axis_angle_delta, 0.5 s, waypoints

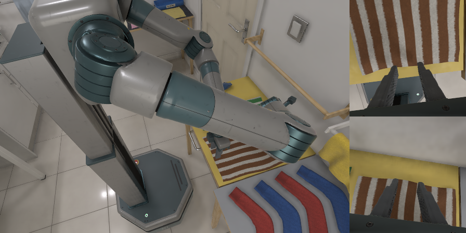R 736 -196 818, 53 -1 -85, -1 -100 0, 41. L 376 -190 817, 0 1 -100, -1 -100 -1, 42. Base. Camera 132 -585 1641, 12 63 -77, 95 -30 -9

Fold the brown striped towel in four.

right position: 1.0 -0.3 -4.2; rotation: -0.67 0.73 -0.10 0.2
left position: -0.2 0.0 -4.4; rotation: -0.54 -0.52 0.66 0.7
base: 0.0 0.0 0.0
